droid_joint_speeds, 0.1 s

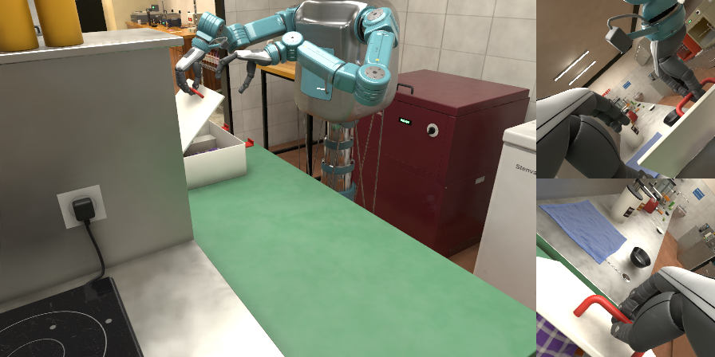R joints 82 3 -61 64 37 -86 50, 628 -18 274, -3 0 -100, 100 0 -3, 0, tips 16 40 123, 22 50 124, 4 48 123. L joints 59 42 -57 126 8 -70 61, 550 126 320, 60 -12 -79, -78 16 -61, 71, tips 15 -4 124, 21 -89 126, 4 -90 126. Torso joints 370. Base. Camera 1095 1280 601, -45 -78 -44, -86 51 -3

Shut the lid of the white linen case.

[-0.08, 0.07, -0.05, 0.23, -0.11, -0.03, 0.13, 1.00, 0.000, 0.000, 0.000, 0.000, 0.000, 0.000, 0.000, 0.000, 0.000, -0.17, 0.34, 0.08, 0.23, 0.07, 0.33, 0.01, 0.25, 0.000, 0.000, 0.000, 0.000, 0.000, 0.000, 0.000, 0.000, 0.000, 0.000, 0.000, 0.000, 0.00]
